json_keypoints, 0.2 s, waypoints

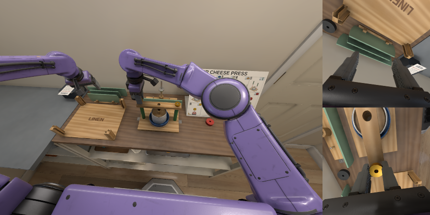R 508 148 190, 0 0 -100, -100 0 0, 27. L 553 432 210, 40 14 -91, -35 94 0, 74. Base. Camera 126 6 604, 63 5 -78, 8 -100 0
{"right": {"points": [507.6, 147.4, 310.1, 531.7, 147.6, 190.2, 484.5, 147.6, 190.0]}, "left": {"points": [505.2, 414.9, 318.6, 536.6, 476.0, 209.6, 569.1, 388.2, 210.0]}, "base": [0.0, 0.0, 0.000]}

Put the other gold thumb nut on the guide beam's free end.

{"right": {"points": [506.7, 147.8, 300.9, 526.3, 147.8, 181.0, 488.1, 147.8, 180.9]}, "left": {"points": [505.4, 414.8, 318.5, 536.7, 476.0, 209.5, 569.3, 388.2, 209.8]}, "base": [0.1, 0.0, 0.000]}
